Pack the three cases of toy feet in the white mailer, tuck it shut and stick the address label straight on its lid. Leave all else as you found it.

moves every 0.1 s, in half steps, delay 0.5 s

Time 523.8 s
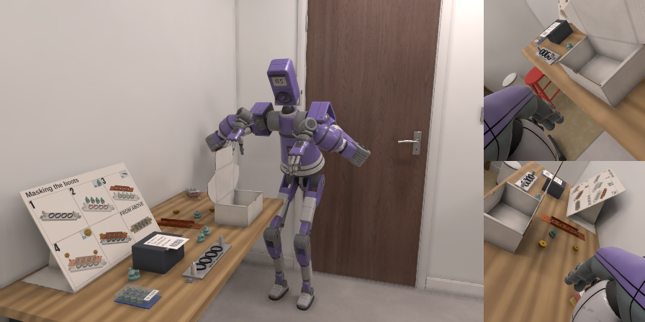C511 R491577692500600500447500415096t515488623i521606624m504606625r487607622e458570757 L559587636500600500553500585096t515512623i521394624m504394625r488393622e638574666

hold
R498500496
R489498485497504499500
R473496466492512497500e507512492
R453494447488518494500e516520486
R433498434488524494500e518526482
R411506429487532495500e522528481
R394522435489536496500e526534481
R386538446495536498500e531536481
R379556460500538500500e533538482
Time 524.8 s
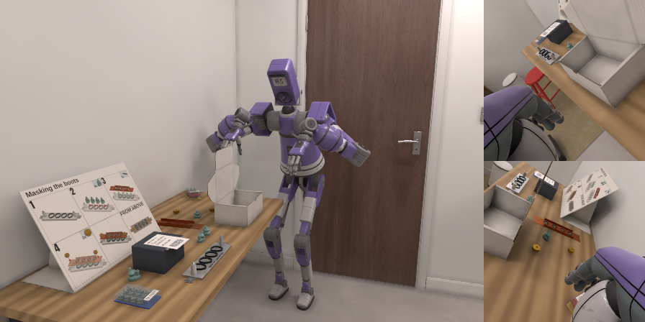C511 R487576687502600496442498419096t515488623i521606624m504606625r487607622e459571756 L559587637500600500553500585096t515512623i521394624m504394625r488393622e638574666

R386570479505536502500e533536485
R400582494511532504500e532534487
R418580505513526505500e528530489
R440570513512520503500e523524493
R459554513510514502500e518516496
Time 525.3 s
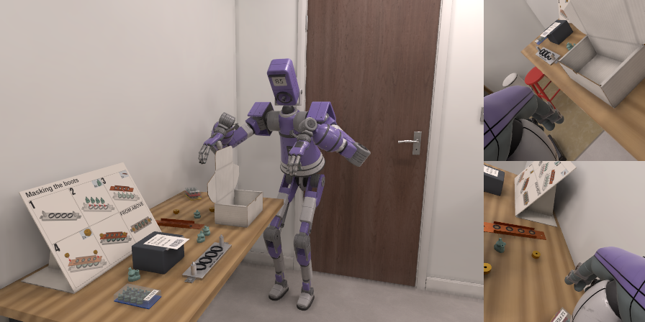C511 R460582669504599488420496440096t515488623i521606624m504606625r487607622e465578750 L559587636500600500553500585096t515512623i521394624m504394625r488393622e638574666

R479528508506506504500e510508498
hold
R501502502
R500500500500500500500
hold
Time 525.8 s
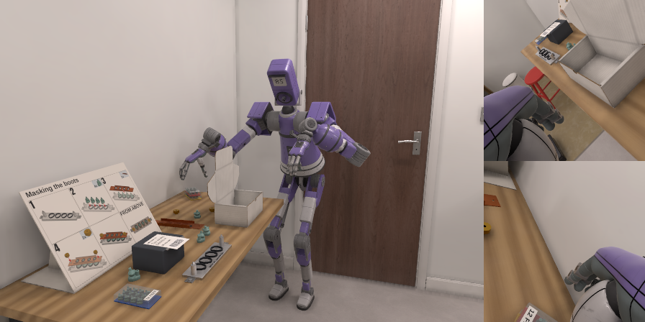C511 R437602670501600499408500462096t515488623i521606624m504606625r487607622e474587746 L559587636500600500553500585096t515512623i521394624m504394625r488393622e638574666

R500506500t500504501i500497501m500496500r500496500
R499528503500502500500t500509501i500491501m500490500r500491500
R498546505t500508501i500489501m500488500r500488500
R500550504t500506500i500495500m500495500r500495500
R499544503t500503500i500499500r500496500
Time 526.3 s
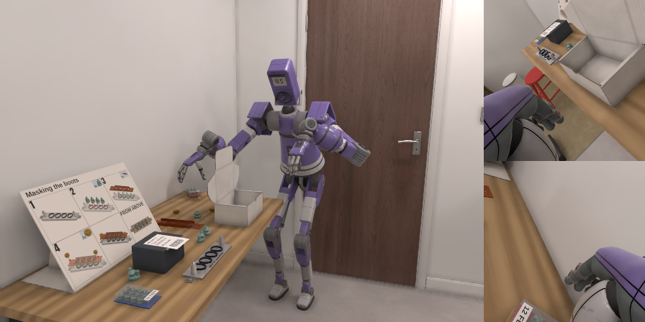C511 R436604670500600500407500462096t515488623i521606624m504606625r487607622e474587746 L559587636500600500553500585096t515512623i521394624m504394625r488393622e638574666

R500536500t500511501i500495501m500497500
R500530500t500502500i500498500m500497500
R500528500t500509500i500496500m500497500
R500528500t500497499i500501499m499500500
R500526500m500501500
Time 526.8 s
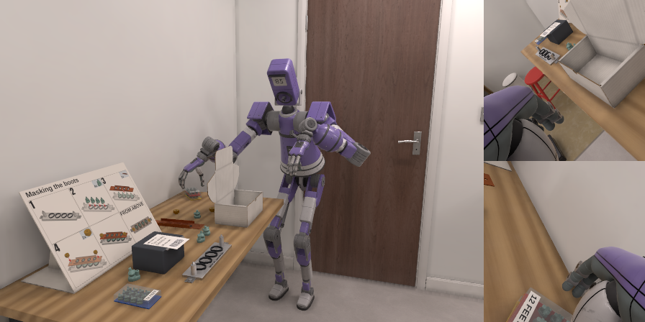C511 R436613671500600500407500463083t515498624i521595626m504596625r488596622e476590749 L559587636500600500553500585096t515512623i521394624m504394625r488393622e638574666

R500522500
R500514500
hold
hold
Rt500503500i500498500m500499500r500499500
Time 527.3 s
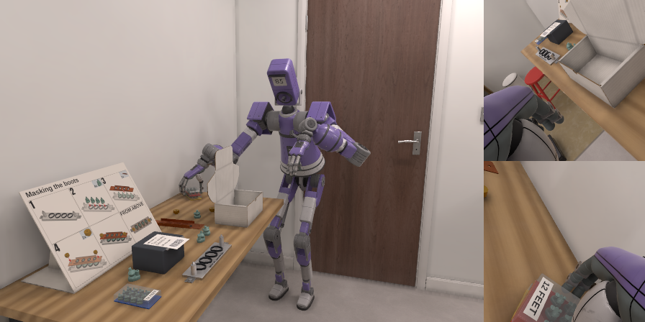C511 R436621671500600500407500463073t515504624i521592625m504593625r488594622e478593750 L559587636500600500553500585096t515512623i521394624m504394625r488393622e638574666

Rt500509500i500492500m500493500r500493500
Rt500514500i500487500m500488500r500488500
Rt500513500i500487500m500488500r500488500
Rt500505500i500494500m500490500r500494500
Rt500498500i500501500m500495500r500501500
Rt500503500i500499500m500501500r500499500
Rt500510500i500496500m500501500
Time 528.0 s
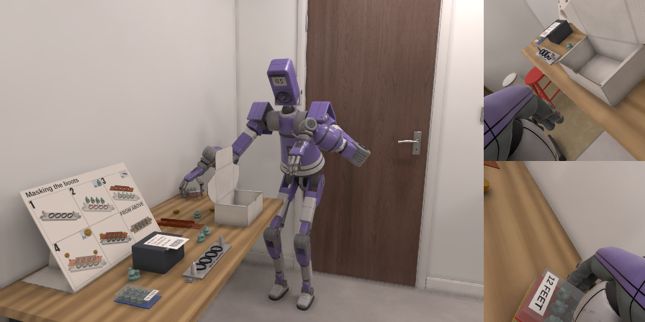C511 R436624671500600500407500463071t515505624i521590625m504591625r488591622e478594751 L559587636500600500553500585096t515512623i521394624m504394625r488393622e638574666

Rt500514499i500493500m500499499
Rt500512499m500497499r500498500
Rt500512499i500492499m500495499
hold
hold
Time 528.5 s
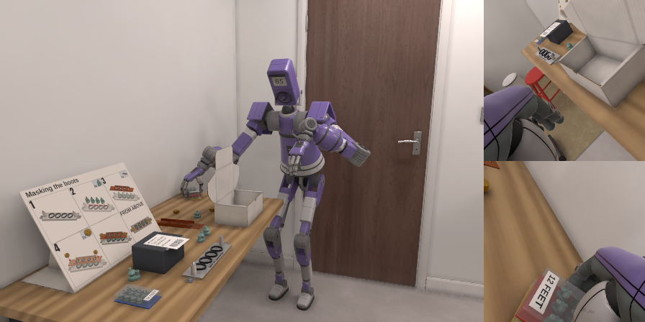C511 R436623671500600500407500463054t515512624i521580625m504581626r488582622e478594751 L559587636500600500553500585096t515512623i521394624m504394625r488393622e638574666

R500498500m500497499 L500498500
R500486500e505492497 L500488500e496494502
R499470498498500501500e514480493 L500472500498500501500e495482504
R498454496e520464491 L500458500e494470507
R499444498e520456491 L500448500e492462506
R500440500498500501500e517452490 L500442500498500501500e491456504
R500448500e515452495 L500450500e497456508
R500454500e514450496 L500458500e501458511
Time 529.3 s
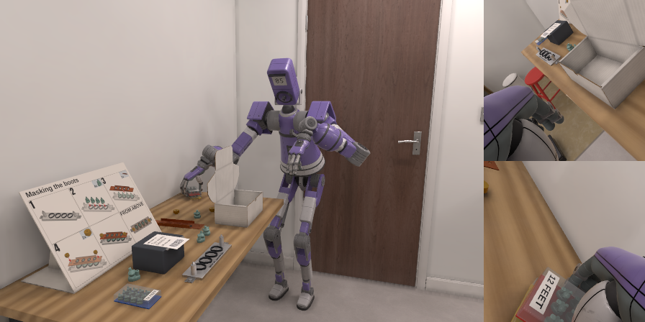C511 R436621671500600500407500463052t515513625i521579625m504581625r487582622e479594751 L559585636500600500553500585096t515512623i521394624m504394625r488393622e638574666

R500456500e514446498 L500456500e499456512
R500456500e516446497 L500456500500500500500e500456513
R499456498e516444497 L500458500e501456515
R500462500e517444499 L501462502e501460517
R500464500e518442500 L501464502e500460520
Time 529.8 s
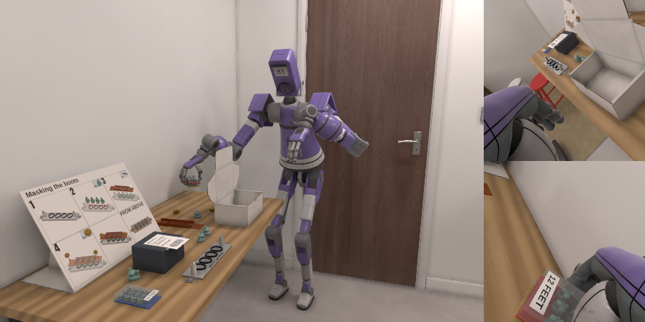C511 R436606670500600498407499463052t515513625i521579625m504581625r487582622e484582748 L559571636499600498553502585096t515512623i521394624m504394625r488393622e636563668

R501468502e520440500 L500468500e499460521
R502476504e522440500 L500474500e498464523
R504488503502500499500e523440498 L500486500502500499500e499470527
R504510505504500498500e518466496 L500506500504500498500e496490520
R504516503 L500512500
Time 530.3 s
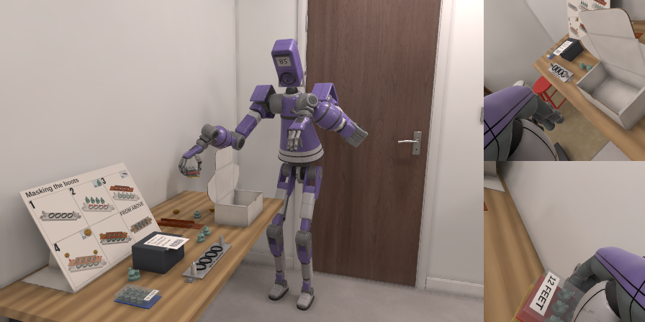C511 R436594670499600498407499463052t515513625i521579625m504581625r487582622e488566747 L559558636499600498553502585096t515512623i521394624m504394625r488393622e636551671

hold
hold
R497488499
R503494501
R535496508500494500500e501526526
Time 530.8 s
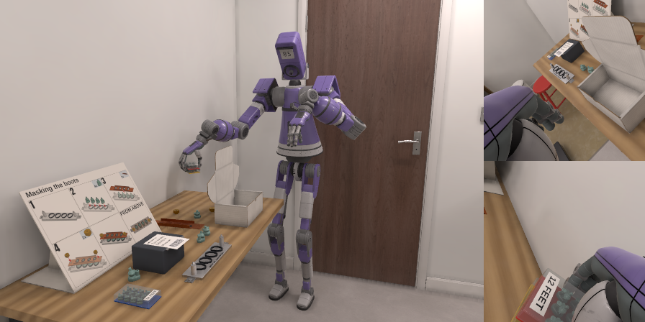C511 R437593671501600500407501463052t515513625i521579625m504581625r487582622e494552747 L559556637500600501553499585096t515512623i521394624m504394625r488393622e635543678

R578500520500486500500e500548555
R606502527500482500500e508556565
R613500528500480500500 L501496502500500500500
R611502529502480499500
R613502528502478499500t499512498m501497500
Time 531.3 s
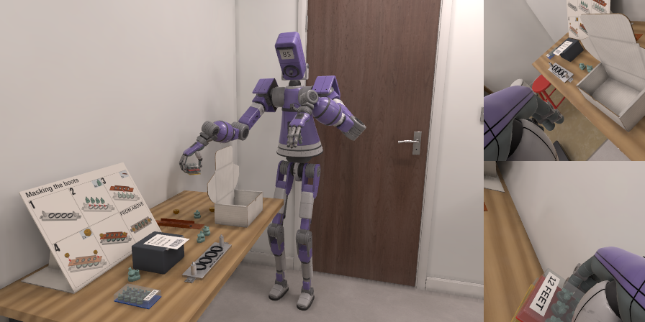C511 R437592671500600500407500463052t515513625i521579625m504581625r487582622e494553747 L559555637500600500553500585096t515512623i521394624m504394625r488393622e635543677

R610502527500478500500
R610502527499480498500 L500498500
R609502528501480497500e516522534
R609502528502480499500e504514531
R609504528502480499500e513514527
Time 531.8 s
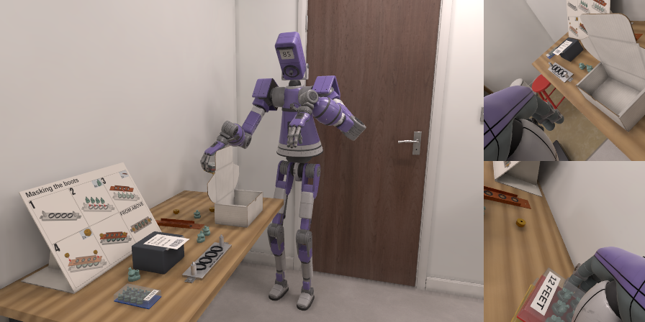C511 R465593679499600500415499447052t515513625i521579625m504581625r487582622e498566762 L559555637500600500553500585096t515512623i521394624m504394625r488393622e635543677

R609502528502480499500
R576500519500486500500
R529500506
hold
R499498498501500497500
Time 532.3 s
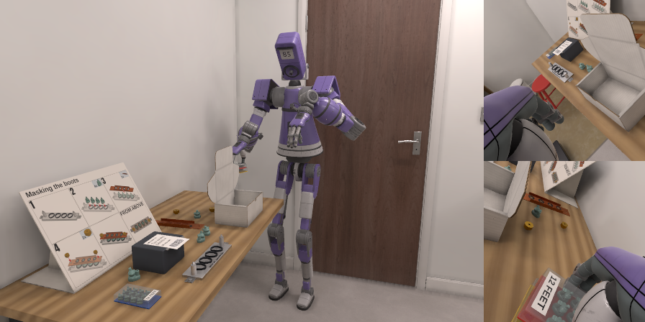C511 R495594687499600500427499432052t515513624i521579625m505581625r487582622e504574772 L559555637500600500553500585096t515512623i521394624m504394625r488393622e635543677

hold
hold
hold
Rt501512499m500497500
B500502499
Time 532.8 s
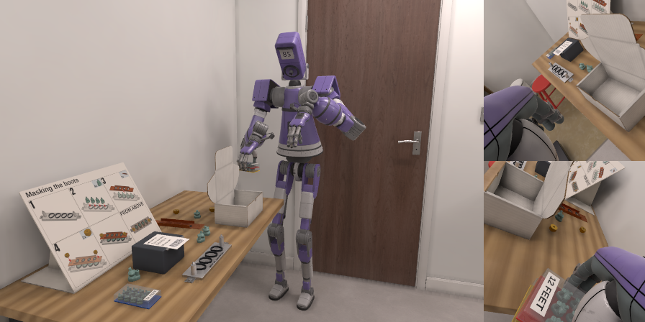C511 R507594690499600500432500426052t515513624i521579625m505581625r487582622e508577776 L559555636500600500553500585096t515512623i521394624m504394625r488393622e635543677

B501504497
B502505495
R499500498 B502507494
B502508494
B502510493
B503511491
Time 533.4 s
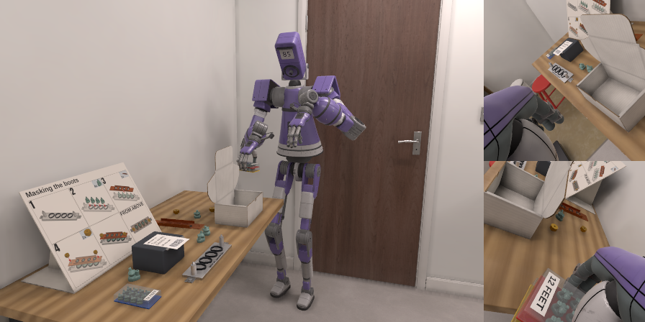C511 R508594690500600500432500426052t515513624i521579625m504581626r487582622e509577775 L559555636500600500553500585096t515512623i521394624m504394625r488393622e635543677

B503512489
B503514488
B504516488
B505517487
B505518485
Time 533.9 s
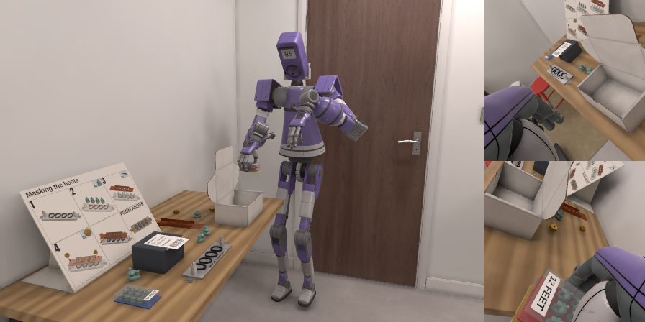C511 R509594689500600500430500428052t515513624i521579625m504581626r487582622e511577774 L559555633500600500555500583096t515512623i521394624m504394625r488393622e636543673

B505520483
B506521482
B506522482
B506524481
B506525480
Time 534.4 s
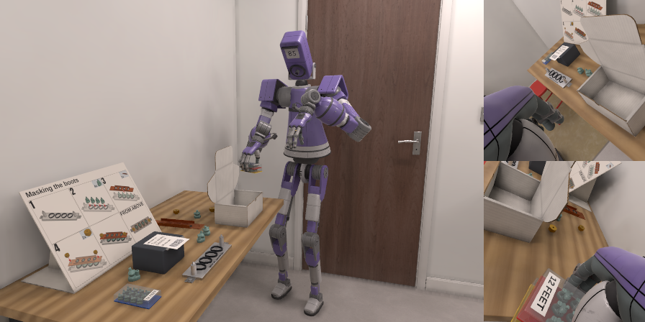C511 R511594685500600500427500432052t515513624i521579625m504581626r487582622e517577771 L558555628500600500559500581096t515512623i521394624m504394625r488393622e637543664

B507526479
B508527478
B508528477
B508529476
B508531475
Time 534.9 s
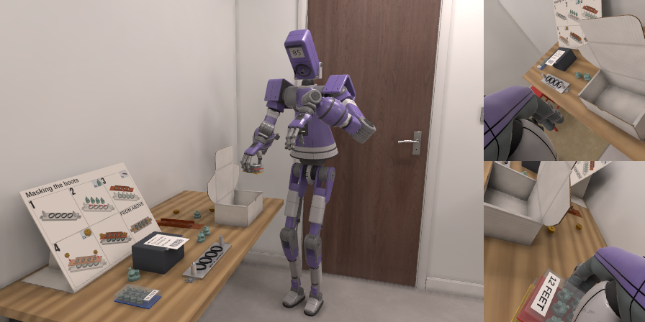C511 R513594681500600500422500437052t515513624i521579625m504581626r487582622e526577766 L556555620500600500565500576096t515512623i521394624m504394625r488393622e637543651

B508532474
B509533473
B509534472
B509535472
B510535472
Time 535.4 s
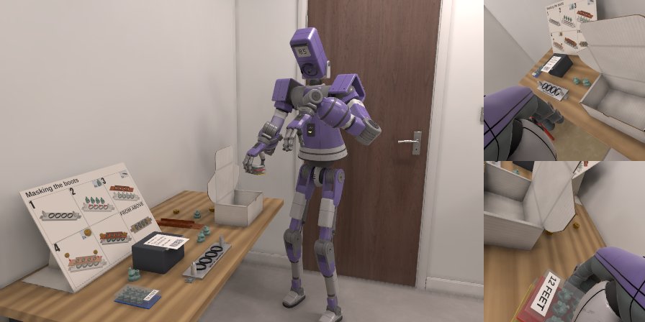C511 R516594675500600500417500444052t515513624i521579625m504581626r487582622e535577758 L554555611500600500571500570096t515512623i521394624m504394625r488393622e637543635

B510536471
B510536470
B510537469
B511538468
B511539469
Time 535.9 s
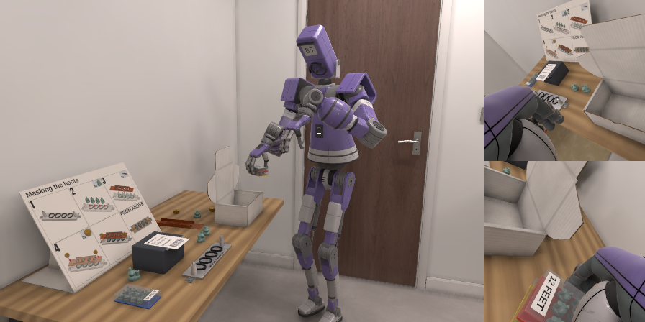C511 R519594667500600500411500454052t515513624i521579625m504581626r487582622e549577746 L549555599500600500579500562096t515512623i521394624m504394625r488393622e635543611

B511540468
B511539468
B511539468
B511539468
B511540467
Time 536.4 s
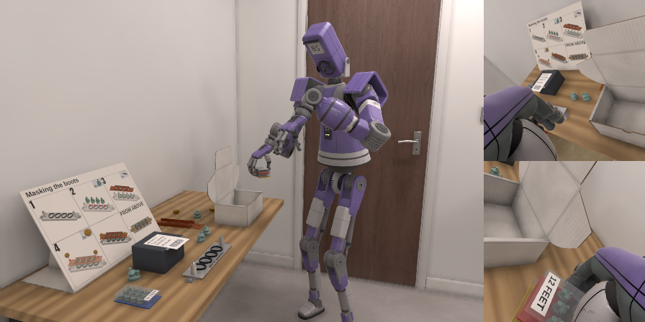C511 R521594659500600500407500463052t515513624i521579625m504581626r487582622e558577737 L544555588500600500585500553096t515512623i521394624m504394625r488393622e631543594

B511541466
B511540467
B511541467
B511541467
B511540467
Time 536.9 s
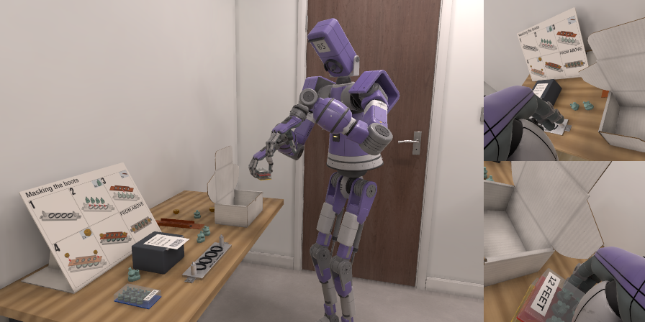C511 R522594649500600500403500475052t515513624i521579625m504581626r487582622e568577722 L536555576500600500591500542096t515512623i521394624m504394625r488393622e623543571

B512540467
B511540468
B511541467
B511540467
B511539468
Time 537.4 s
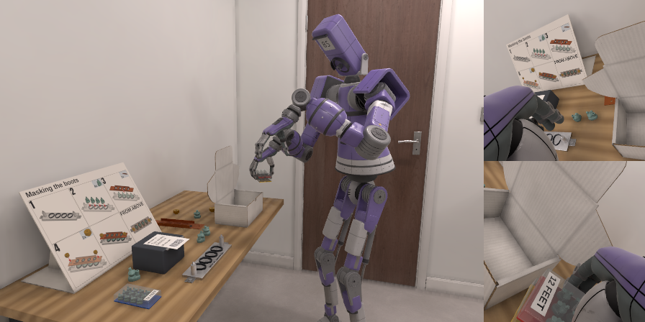C511 R522594639500600500401500488052t515513624i521579625m504581626r487582622e578577706 L527555565500600500595500530096t515512623i521394624m504394625r488393622e612543549

B511539468
B511538469
Rt502513499i499494499m499497499r501498499 B511538469
B510537469
B510537470
